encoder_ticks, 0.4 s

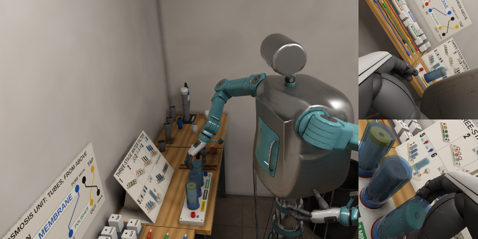R joints 50 68 -84 128 21 -55 67, 378 -246 138, 0 0 -100, 98 22 0, 51, tips 16 13 124, 25 79 125, 6 80 125. L joints -66 -13 38 121 118 -82 -12, 63 203 218, 24 -97 3, -91 -22 34, 96, tips 15 12 123, 21 -106 124, 4 -106 125. Torso joints 419. Base. Camera 588 1044 1017, -10 -90 -42, -98 15 -9
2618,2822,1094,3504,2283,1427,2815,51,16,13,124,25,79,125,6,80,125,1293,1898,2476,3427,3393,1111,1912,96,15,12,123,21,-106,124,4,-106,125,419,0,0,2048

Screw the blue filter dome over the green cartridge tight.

2539,2639,1191,3496,2222,943,3229,37,17,35,121,23,66,123,6,68,122,1293,1897,2476,3427,3392,1111,1912,96,15,12,123,21,-106,124,4,-106,125,419,0,0,2048
